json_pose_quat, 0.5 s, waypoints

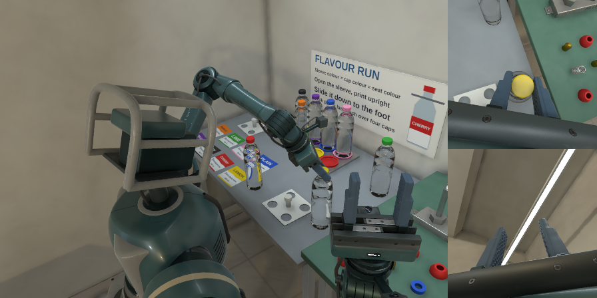R 332 -297 504, 1 1 100, 91 -42 0, 50. L 479 94 208, 55 -14 -82, -26 -97 -1, 30. Base. Camera 91 -574 788, 14 84 -53, 96 -24 -13
{"right": {"position": [0.332, -0.297, 0.504], "rotation": [0.537, -0.006, -0.003, -0.844], "gripper": 0.050}, "left": {"position": [0.479, 0.094, 0.208], "rotation": [0.036, 0.946, -0.127, 0.295], "gripper": 0.030}, "base": [0.000, 0.000, 0.000]}

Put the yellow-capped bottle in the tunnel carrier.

{"right": {"position": [0.331, -0.297, 0.504]}, "left": {"position": [0.488, 0.115, 0.237], "rotation": [0.035, 0.946, -0.127, 0.296], "gripper": 0.000}}
